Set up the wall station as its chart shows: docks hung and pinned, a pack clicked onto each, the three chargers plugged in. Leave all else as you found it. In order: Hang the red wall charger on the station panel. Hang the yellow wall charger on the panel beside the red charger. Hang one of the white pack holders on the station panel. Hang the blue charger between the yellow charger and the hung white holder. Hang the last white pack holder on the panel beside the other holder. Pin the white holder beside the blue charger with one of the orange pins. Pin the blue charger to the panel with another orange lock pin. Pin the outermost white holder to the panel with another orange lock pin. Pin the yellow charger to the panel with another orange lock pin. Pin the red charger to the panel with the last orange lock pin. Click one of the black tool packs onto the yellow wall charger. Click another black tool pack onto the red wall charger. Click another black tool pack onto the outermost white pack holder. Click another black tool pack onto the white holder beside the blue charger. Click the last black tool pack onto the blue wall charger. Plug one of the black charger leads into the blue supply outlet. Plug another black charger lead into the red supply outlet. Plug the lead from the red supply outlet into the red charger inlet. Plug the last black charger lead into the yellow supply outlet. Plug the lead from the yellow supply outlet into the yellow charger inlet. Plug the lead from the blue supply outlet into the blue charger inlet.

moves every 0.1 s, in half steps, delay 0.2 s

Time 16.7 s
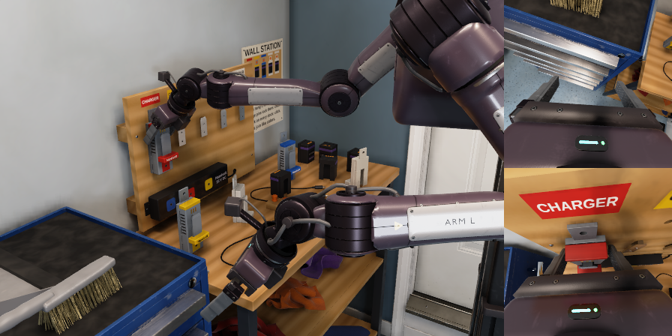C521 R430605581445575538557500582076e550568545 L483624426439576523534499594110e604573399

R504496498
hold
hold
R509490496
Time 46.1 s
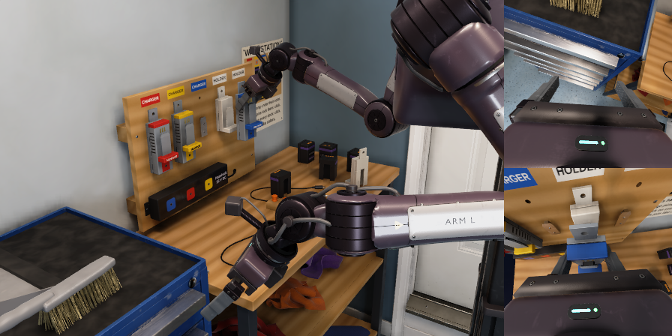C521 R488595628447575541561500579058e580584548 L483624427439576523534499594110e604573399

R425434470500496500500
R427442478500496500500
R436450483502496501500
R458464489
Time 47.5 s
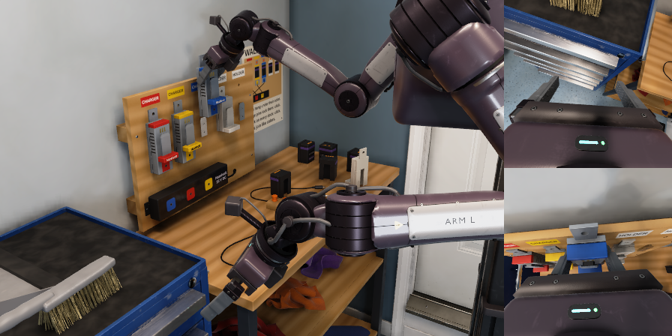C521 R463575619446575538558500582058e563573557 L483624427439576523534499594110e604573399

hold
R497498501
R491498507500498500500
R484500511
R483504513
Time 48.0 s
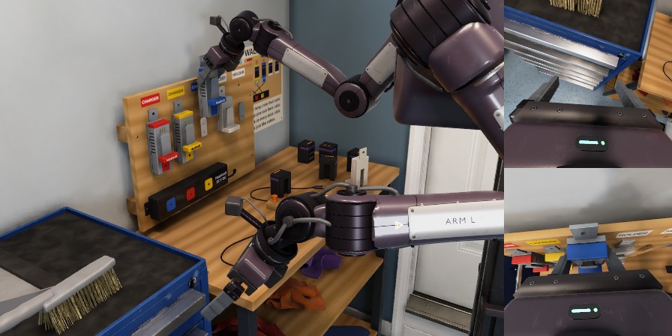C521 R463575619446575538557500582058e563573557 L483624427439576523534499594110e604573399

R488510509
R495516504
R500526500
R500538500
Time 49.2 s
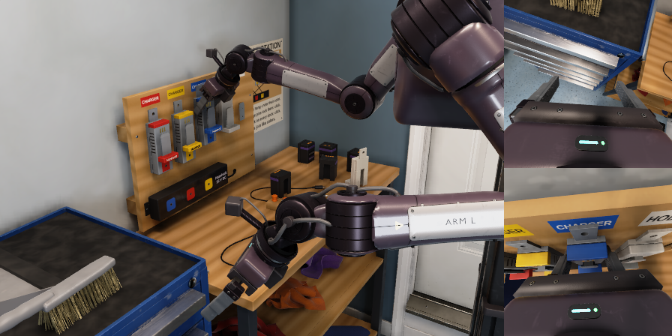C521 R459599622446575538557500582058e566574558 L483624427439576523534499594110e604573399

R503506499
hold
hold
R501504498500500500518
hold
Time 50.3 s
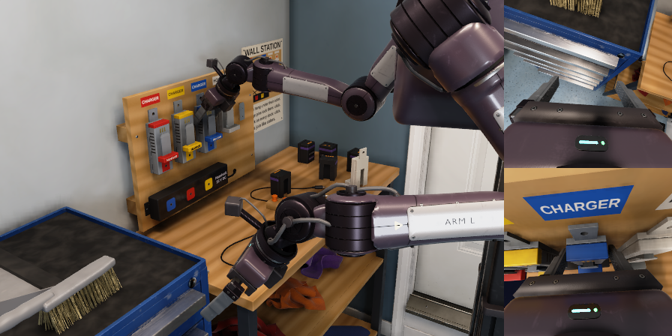C521 R458605622445575538557500582076e567575557 L483624427439576523534499594110e604573399

hold
hold
hold
R510486494
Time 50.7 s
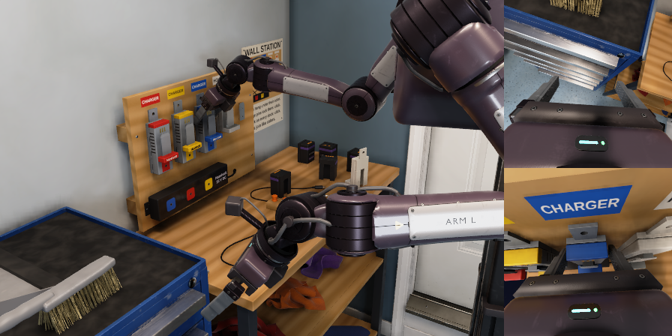C521 R459605622445575538557500582076e567575557 L483624426439576523534499594110e604573399

R521474487
R533462480503498499500
R544460477504494498506
R551476488506484494500
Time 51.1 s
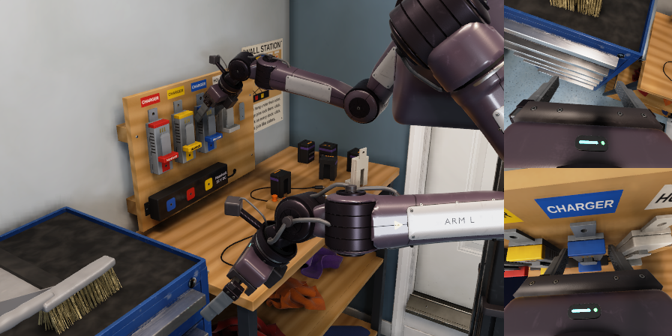C521 R461601620445575538557500582076e569576556 L483624427439576523534499594110e604573399

R553498501508474491500
R555514509512470488500
R556520512513468487500
R557520510513466487500
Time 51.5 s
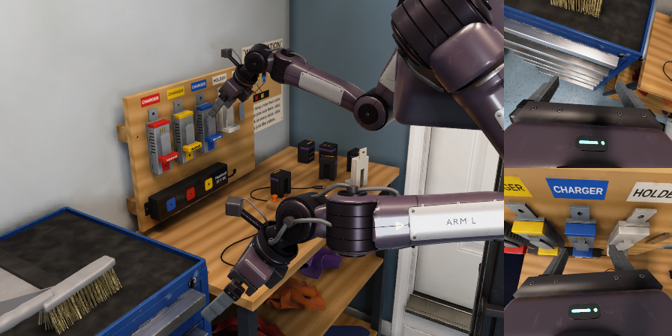C521 R472598618444576534544493589082e574580553 L483624426439576523534499594110e604573399

R557518510513466489500
R558518511513468489500
R558516511513468487500
R557518510513466487500
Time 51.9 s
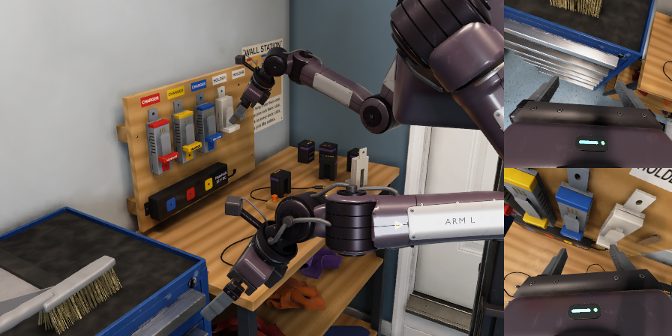C521 R485603621443578527519480596082e578582551 L483624427439576523534499594110e604573399

R556520512513466487500
R556520512513468487500
R558518511513468487500
R558518511513466487500
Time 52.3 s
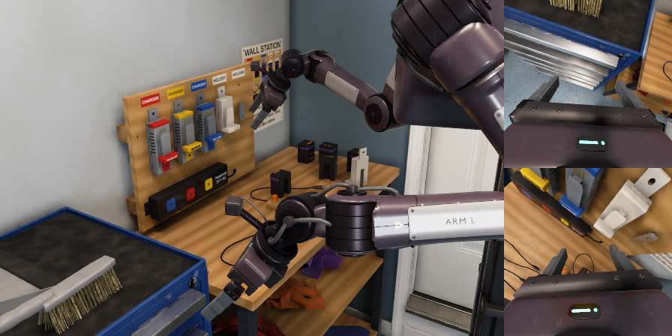C521 R497607624445581521491469595082e581582553 L483624427439576523534499594110e604573399

R558518511513466487500
R558520511513466487500
R557518510513466489500
R557516510513468489500e543488530
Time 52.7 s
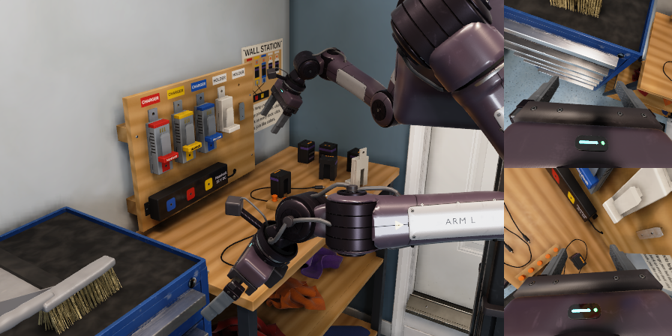C521 R510612627449584516464463586082e586581558 L483624427439576523534499594110e604573399

R558516511513468487500e557482538
R558514511513468487500e567474544
R559512509513466487500e570468543
R559508509513466487500e567464539
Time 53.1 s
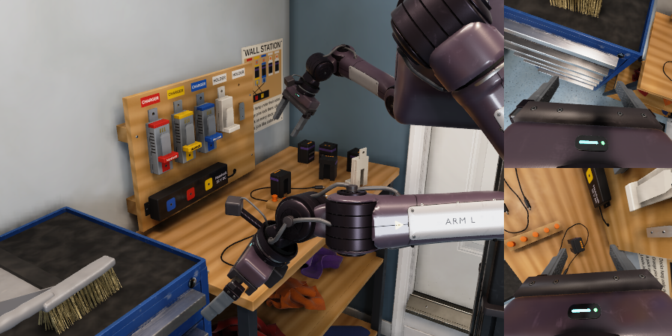C521 R522616630453588512441459569082e596578565 L483624427439576523534499594110e604573399

R558504511513468489500e564460537
R558500511513468489500e563454535
R558498511513466486500e560448535
R558498511513466486500e557444533
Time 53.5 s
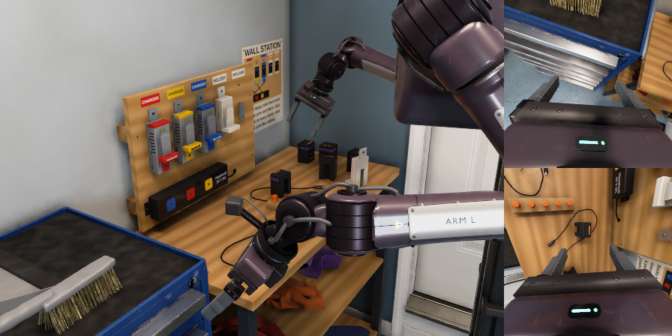C521 R535618633459591510422460548082e612571574 L483624427439576523534499594110e603573399

R558498511514466488500e554442527
R557498513513468489500e550440522
R558498511512468488500e545438522
R560498512513466486500e541440517
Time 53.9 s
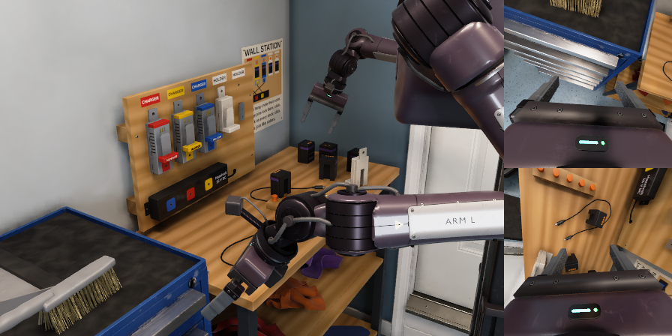C521 R548618636466594509409465521082e625559580 L483623427439576523534499594110e603573399

R557498513514466488500e537444512
R557498513514468488500e530460504
R557498513514468488500
R557498513513466487500
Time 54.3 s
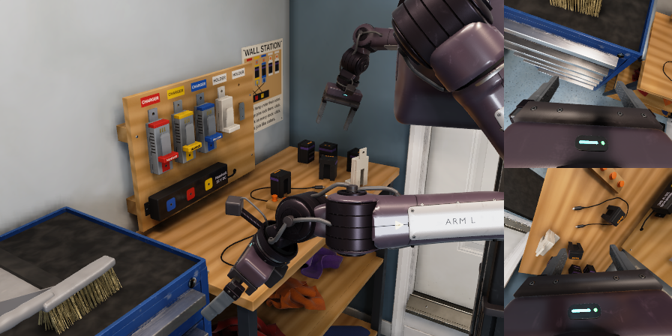C521 R560618639472596511404473494082e634546584 L483624427439576523534499594110e603573399

R560502512513466487500
R557512513513468489500
R556528512513470489500e518504485
R551550512512472488500e511510485
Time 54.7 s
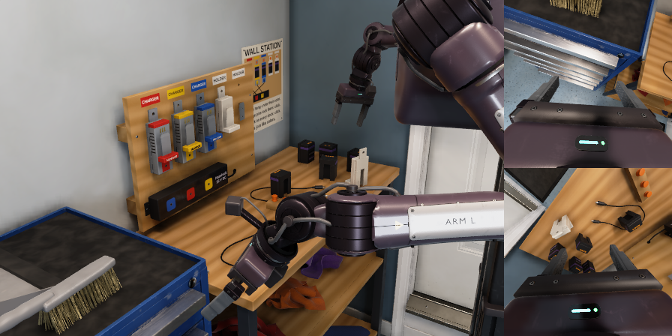C521 R573619643478597514407484467082e639542583 L483624427439576523534499594110e603573399

R548570509512474488500
R540576507510478492500
R533570508509482493500
R523548504507486495500
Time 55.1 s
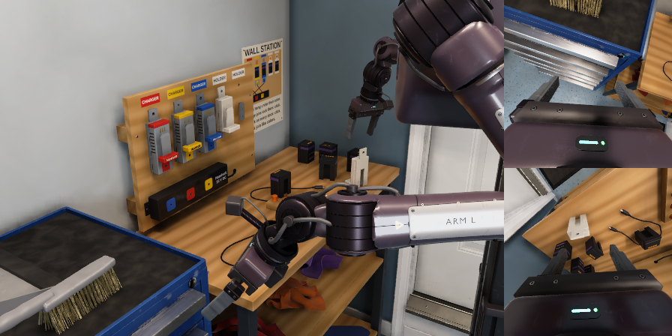C521 R584632645483597518415495447082e642543580 L483623427439576523534499594110e603573399

R513528501504492498500
R506512497
hold
hold
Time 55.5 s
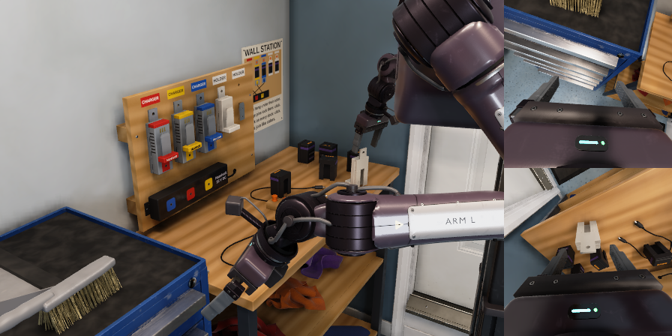C521 R588642647484597520420500440082e642544579 L483623427439576523534499594110e603573399

hold
R500504500
R499514502
R494528506502498501500
R492542509
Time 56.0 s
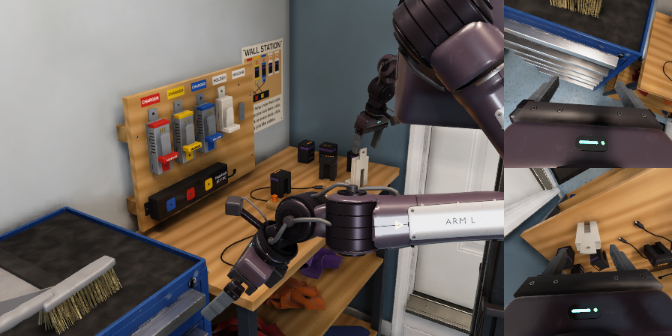C521 R588642647484597520420500440082e641545580 L483624427439576523534499594110e603573399

R490548508
R491546507
R494540506
R495532504
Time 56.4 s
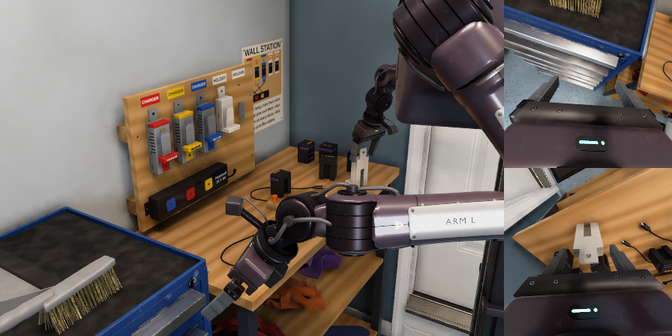C521 R586651649484597520421500439082e636548581 L483623427439576523534499594110e603573399

R497520501
R500512500
hold
hold
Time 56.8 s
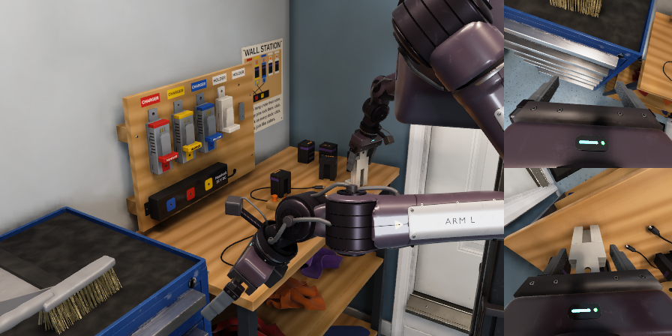C521 R585659651484597520421500439082e630553582 L483624427439576523534499594110e603573399

hold
R501498498501498498460
R501498498501498498460
R501498498500500500460
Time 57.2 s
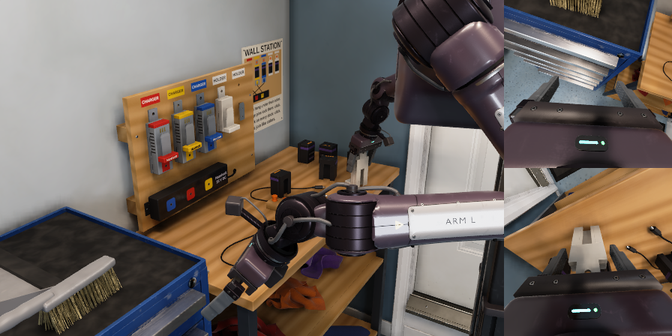C521 R585660651484597520421500439082e630553582 L483624427439576523534499594110e603573399

hold
R502498497500500500460
R502498497500500500460
R502498497500500500490
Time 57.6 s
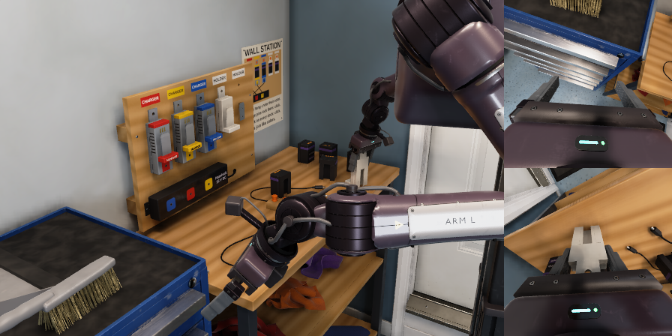C521 R585660651484597520421500439058e629553582 L483624427439576523534499594110e603573399

R500498496500500500490
R499498497500500500490
R501498498
hold
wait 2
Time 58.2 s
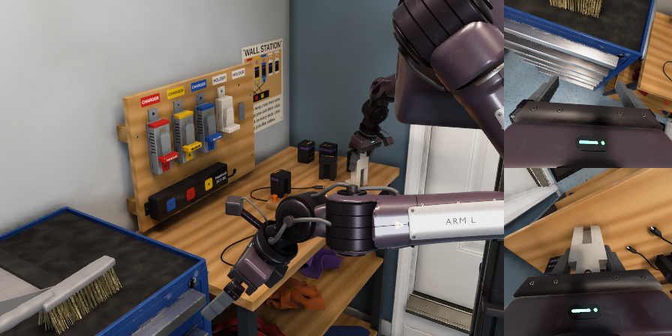C521 R585660651484597520421500439058e629553582 L483624427439576523534499594110e603573399

hold
R501480498
R501464498502502501500
R499460497502510501500
R499468495500518500500e513498494
R497482494500528500500
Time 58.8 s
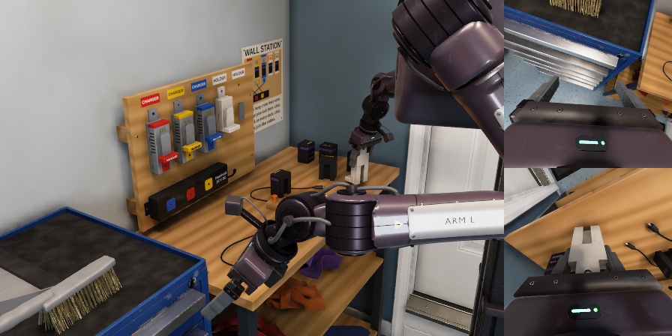C521 R585655651485596521420500440058e632551582 L483623427439576523534499594110e603573399

R494494494500534500500
R493498496500536500500
R494498494500536500500
R497498494500536500500
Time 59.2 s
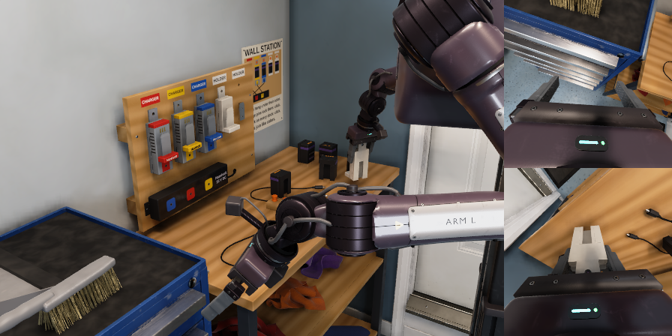C521 R584652650490597524409500459058e633552581 L483624427439576523534499594110e603573399

R497498494500536500500
R496498495500536500500
R494498494500536500500
R497500494500536500500
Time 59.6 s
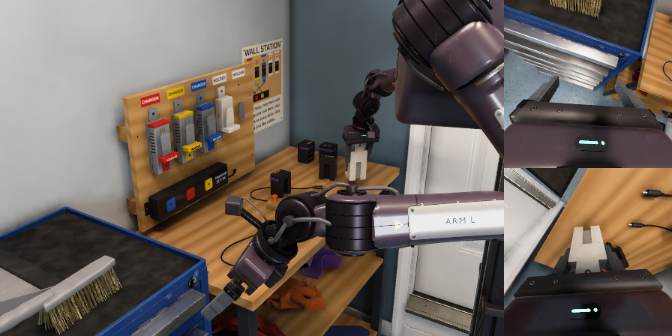C521 R583653649497597526401500486058e632556579 L483623427439576523534499594110e603573399

R497498494500538500500e484526488
R495498493502538501500
R495498493500536500500
R495498493500536500500
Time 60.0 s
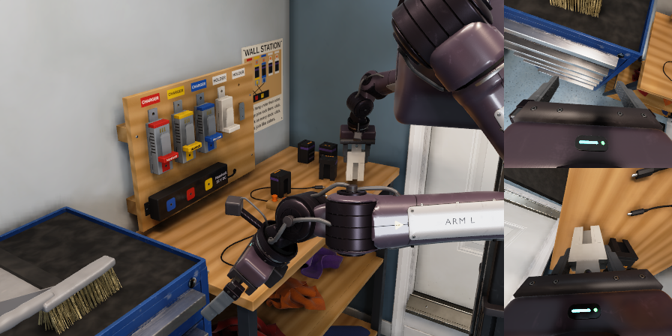C521 R581653649504597525401500515058e628560577 L483624427439576523534499594110e603573399

R495498493500536500500
R497498494500536500500
R495498493500536500500
R495498493500536500500
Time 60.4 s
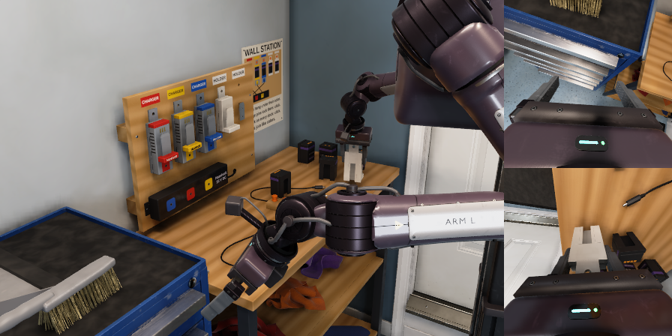C521 R580653648511597523409500542058e624565576 L483623427439576523534499594110e603573399

R495498493500536500500
R495498493501536498500
R496498491501536498500
R496500491500536500500
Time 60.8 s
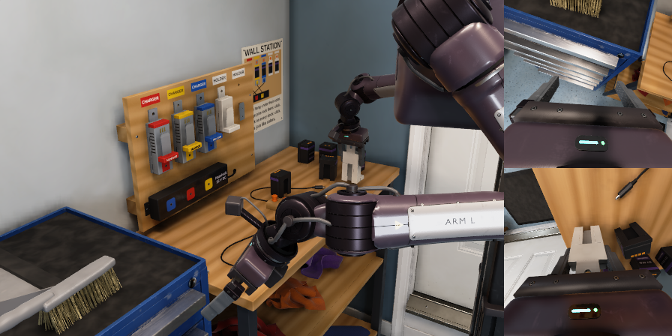C521 R579653646517597519424500565058e618568575 L483624427439576523534499594110e603573399

R493498491502536501500
R493498491500536500500
R495498493500536500500e470512492
R493498491500536500500
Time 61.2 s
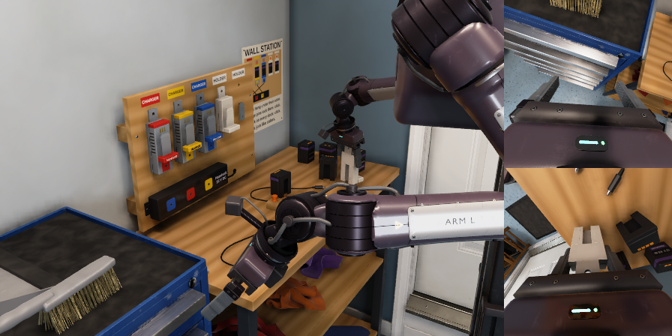C521 R578653645522597514445500584058e612571574 L483624427439576523534499594110e603573399

R494498490500536500500
R494498490502536501500
R493498491502536501500
R493498491500536500500
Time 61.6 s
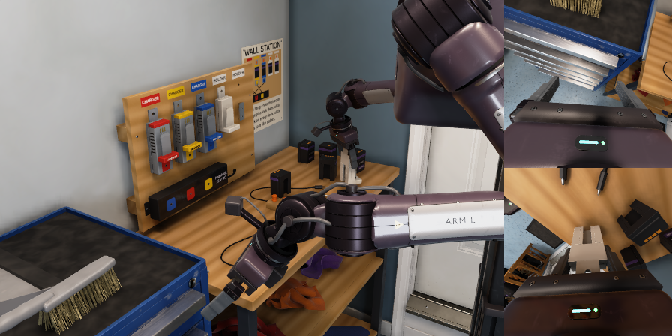C521 R576654644525597507471500596058e606573572 L483624427439576523534499594110e603573399

R495498493500536500500
R493498491500536500500
R492498490500536500500
R493498491500536500500
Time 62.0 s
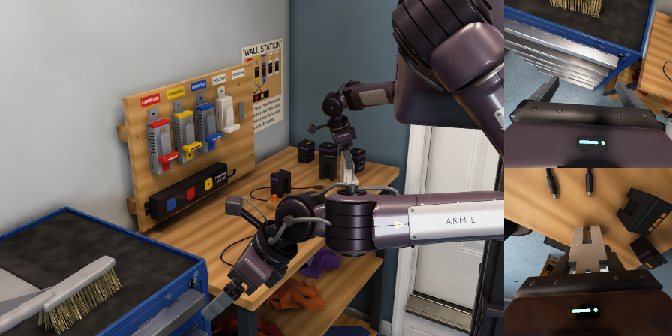C521 R574654642525597500499500600058e601574572 L483624427439576523534499594110e603573399

R493498491500536500500
R493498491500536500500
R492498490501536498500
R493498491501534498500
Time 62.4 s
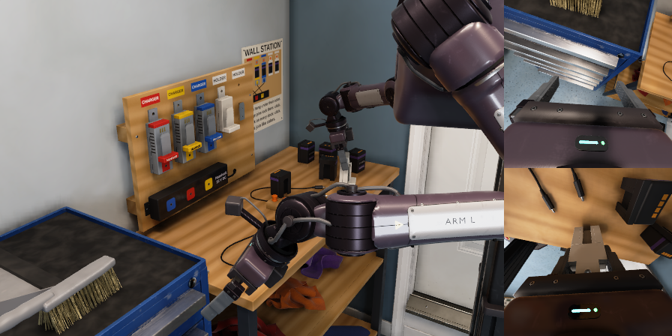C521 R573654641524597493526500596058e597574571 L483624427439576523534499594110e603573399

R495496493500530500500
R495498493502524501500
R497498494500518500500
R499498495500512500500
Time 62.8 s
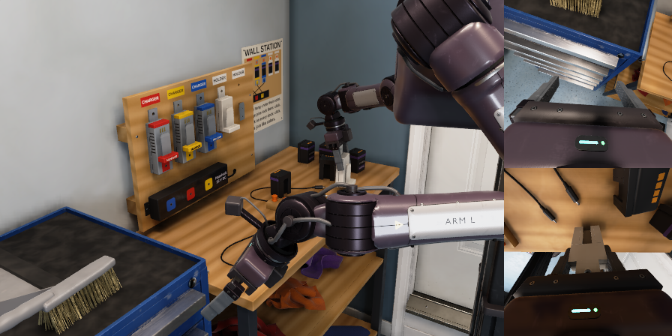C521 R571654640522597487549500587058e594574571 L483624427439576523534499594110e603573399

R499496497500508500500
hold
hold
hold
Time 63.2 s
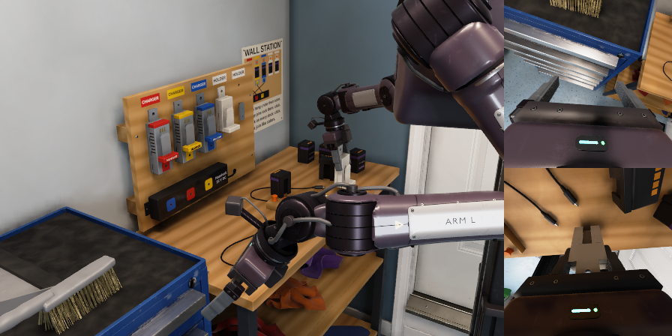C521 R570654639521597485557500582058e593574571 L483624427439576523534499594110e603573399

R502504497
R502512497502500501500
R502518497
R502520497
R501516498
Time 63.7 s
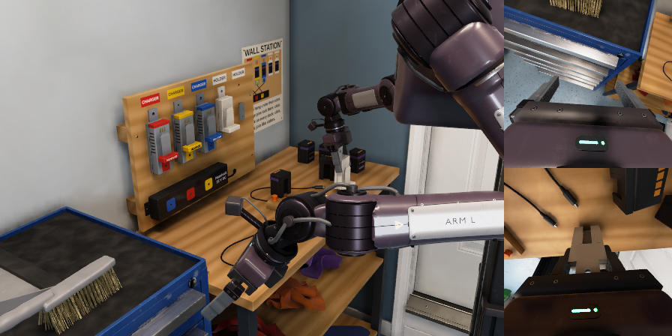C521 R570656639521597486557500582058e593574571 L483624427439576523534499594110e603573399

R501508498
R502502497
hold
hold
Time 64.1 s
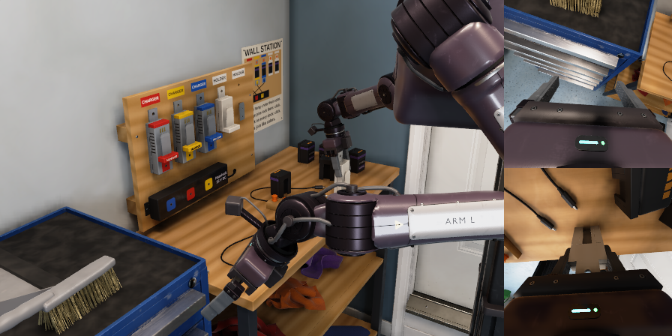C521 R570660639521597486557500582058e593573572 L483624427439576523534499594110e603573399

R501500498500500500513
hold
hold
hold
hold
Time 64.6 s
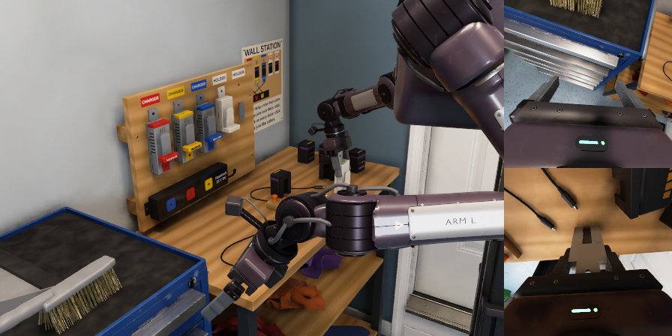C521 R570660639521597485557500582058e593573573 L483624427439576523534499594110e603573399

hold
hold
hold
hold
hold
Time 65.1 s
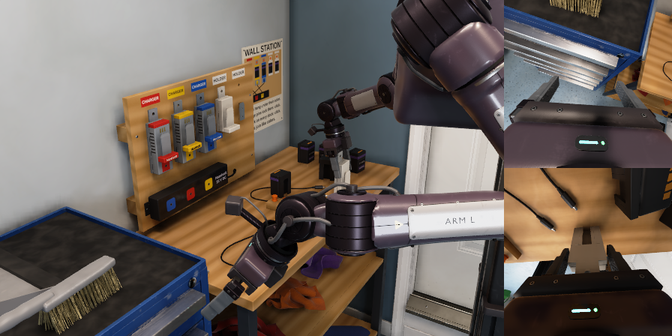C521 R570660639521597485557500582071e593573573 L483623427439576523534499594110e603573399

R501498498504500505500
R499498497507500511500
R499498497510500518500
R499498497515500522500
R501498498519500527500
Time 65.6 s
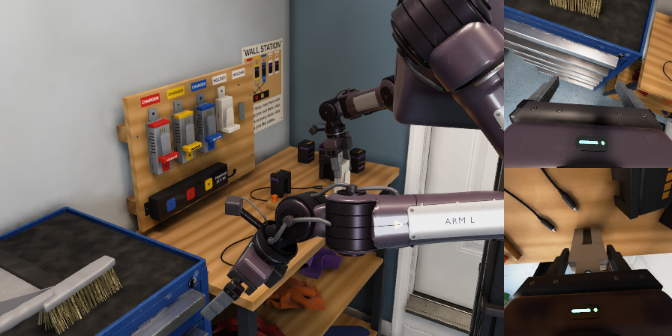C521 R570660639517598488557500582071e595575570 L483624427439576523534499594110e603573399

R500498500521500528500
R500500500522500529500
R497500501521500531500
R498500499519500530500
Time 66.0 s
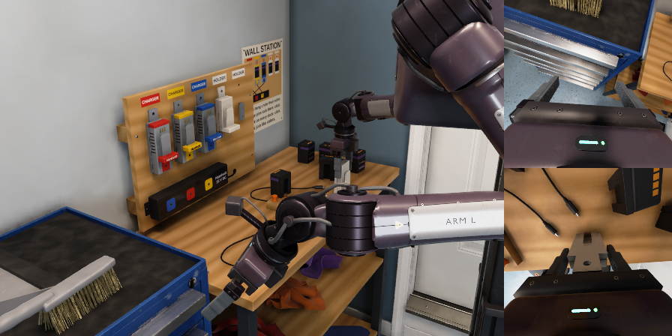C521 R570660639498600501556500583071e601581560 L484623427439576523534499594110e603573399

R498500499520500530500
R498502499520500530500
R500502500521500528500
R500500500516502524500
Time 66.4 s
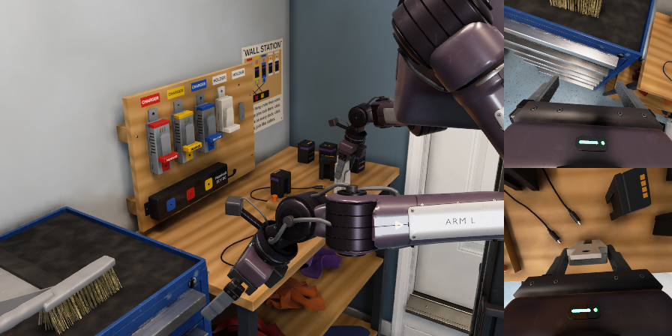C521 R569661640476596516556500583071e606585550 L483624427439576523534499594110e603573399

R499500497511502516500
R498498499507500509500
R501498498
hold
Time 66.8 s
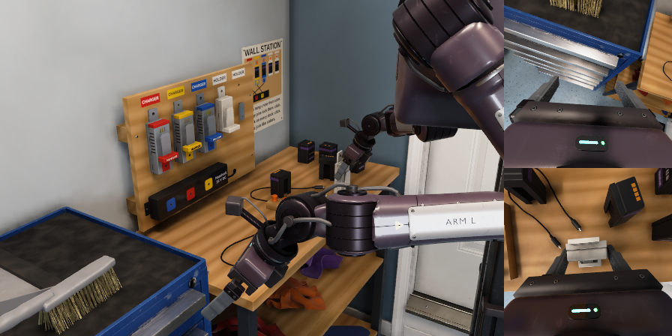C521 R569661640460587528557500582071e608587544 L483623427439576523534499594110e603573399

R502500497500500500460
R502500497500500500460
R502498497500500500460
hold
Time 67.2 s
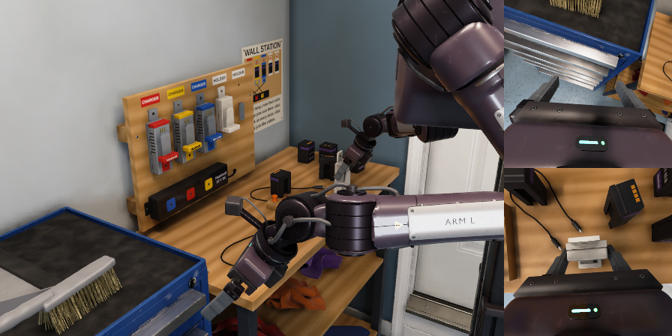C521 R569661640459586529557500582071e608587544 L483624427439576523534499594110e603573399

R501498498500500500460
R501498498500500500490
R501498498500500500490
R501498498500500500490
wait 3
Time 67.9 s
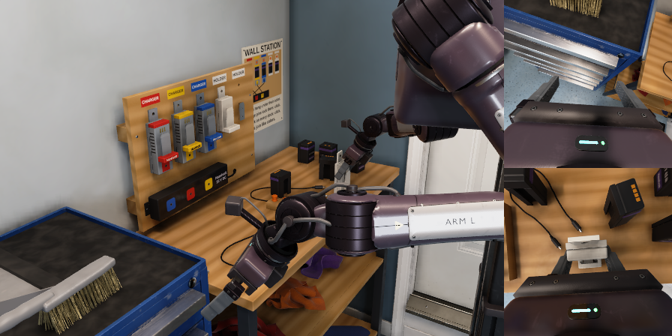C521 R569661640459587528557500582058e608587544 L483624427439576523534499594110e603573399

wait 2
R501480498
R498462499
R482444503
R462434506
R442428512
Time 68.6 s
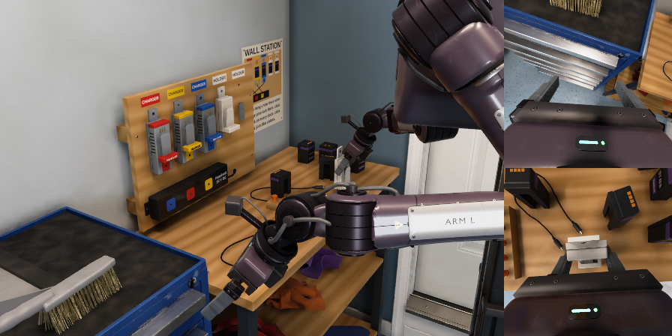C521 R568656640459587528557500582058e608587544 L483623427439576523534499594110e603573399

R427428518e455498518
R424428518
R423430517
R424428518
